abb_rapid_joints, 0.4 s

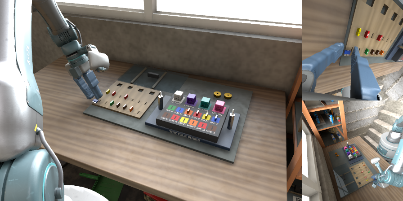R joints -36 48 89 -21 59 -129, 528 270 41, 0 -39 -92, -2 -92 39, 26. Torso joints 144. Base. Camera -29 -254 559, 71 37 -60, 44 -90 -4
MoveAbsJ [-36.3,47.6,88.6,-21.2,59.4,-129.4], vmax, fine, tool0;
g_MoveTo 25.5;
Set_torso [144.2];
Set_base [0.0,0.0,0.0];

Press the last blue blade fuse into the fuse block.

MoveAbsJ [-36.3,48.1,88.7,-21.1,58.5,-130.2], vmax, fine, tool0;
g_MoveTo 21.5;
Set_base [0.1,-0.1,0.0];
